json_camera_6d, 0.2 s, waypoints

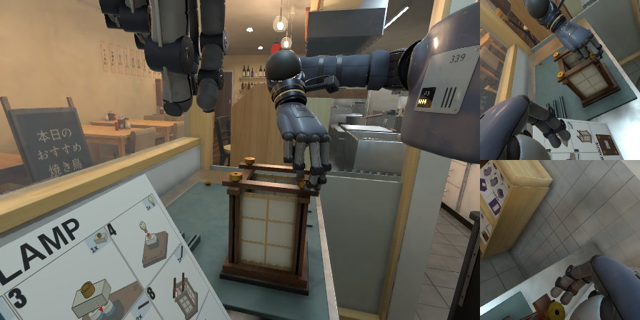R 119 34 451, -2 97 25, 22 25 -94, 30, tips 15 25 124, 24 70 126, 6 69 125, -10 40 66, -22 39 59. L -31 -42 147, -2 97 25, -5 24 -97, 20, tips 15 -29 124, 24 -65 125, 6 -64 125, -10 -40 66, -21 -39 60. Base. Camera 380, 2 -97 -24
{"right": {"position": [0.119, 0.034, 0.451], "rotation": [0.975, -0.035, 0.221, 0.223, 0.245, -0.943], "gripper": 0.030, "thumb": [0.015, 0.025, 0.124], "index": [0.024, 0.070, 0.126], "middle": [0.006, 0.069, 0.125], "ring": [-0.010, 0.040, 0.066], "little": [-0.022, 0.039, 0.059]}, "left": {"position": [-0.031, -0.042, 0.147], "rotation": [0.998, 0.036, -0.047, -0.054, 0.244, -0.968], "gripper": 0.020, "thumb": [0.015, -0.029, 0.124], "index": [0.024, -0.065, 0.125], "middle": [0.006, -0.064, 0.125], "ring": [-0.010, -0.040, 0.066], "little": [-0.021, -0.039, 0.060]}, "base": [0.000, 0.000, 0.000]}

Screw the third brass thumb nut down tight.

{"right": {"position": [0.119, 0.034, 0.452], "rotation": [0.817, -0.123, 0.563, 0.576, 0.215, -0.789], "gripper": 0.030, "thumb": [0.015, 0.025, 0.124], "index": [0.024, 0.070, 0.126], "middle": [0.006, 0.069, 0.125], "ring": [-0.010, 0.040, 0.066], "little": [-0.021, 0.039, 0.059]}, "left": {"position": [-0.031, -0.041, 0.146], "rotation": [0.998, 0.035, -0.047, -0.054, 0.244, -0.968], "gripper": 0.020, "thumb": [0.015, -0.029, 0.125], "index": [0.023, -0.064, 0.126], "middle": [0.006, -0.064, 0.125], "ring": [-0.010, -0.040, 0.065], "little": [-0.021, -0.039, 0.059]}, "base": [0.000, 0.000, 0.000]}
